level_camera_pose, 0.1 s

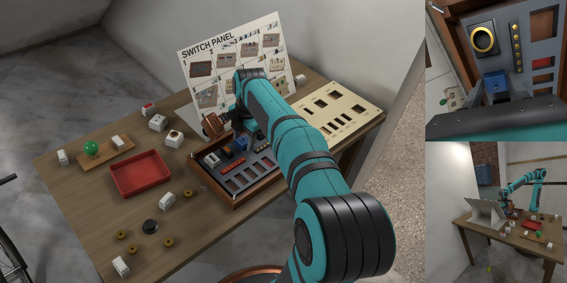R 110 834 798, 0 100 0, 62 0 -78, 54. Base. Camera 1710, 1 72 69, 100 -2 0
R528709449500600500562500422054 B500500500

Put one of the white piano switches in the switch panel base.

R528708449
